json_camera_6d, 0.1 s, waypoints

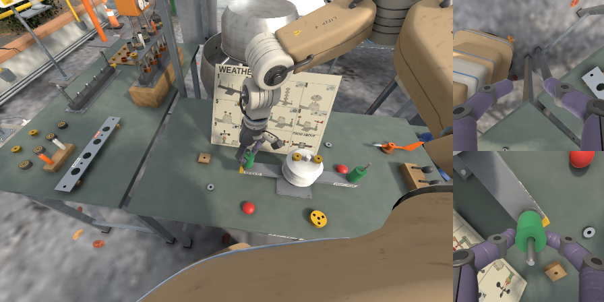R 72 15 578, 0 60 80, -74 53 -40, 25, tips 0 -19 145, 0 22 146. L -495 153 299, 0 59 81, -67 -60 44, 33, tips 0 25 146, 0 -24 146. Base. Camera 599, 0 -59 -81
{"right": {"position": [0.072, 0.015, 0.578], "rotation": [0.668, 0.598, -0.443, -0.744, 0.535, -0.401], "gripper": 0.025, "thumb": [0.000, -0.019, 0.145], "index": [0.000, 0.022, 0.146]}, "left": {"position": [-0.495, 0.153, 0.299], "rotation": [-0.745, 0.537, -0.396, -0.667, -0.604, 0.436], "gripper": 0.033, "thumb": [0.000, 0.025, 0.146], "index": [0.000, -0.024, 0.146]}, "base": [0.000, 0.000, 0.000]}

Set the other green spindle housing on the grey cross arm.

{"right": {"position": [0.071, 0.021, 0.585], "rotation": [0.662, 0.602, -0.447, -0.750, 0.533, -0.393], "gripper": 0.010, "thumb": [0.000, -0.014, 0.144], "index": [0.000, 0.013, 0.143]}, "left": {"position": [-0.496, 0.154, 0.299], "rotation": [-0.748, 0.536, -0.393, -0.664, -0.607, 0.436], "gripper": 0.033, "thumb": [0.000, 0.025, 0.145], "index": [0.000, -0.024, 0.146]}, "base": [0.000, 0.000, 0.000]}
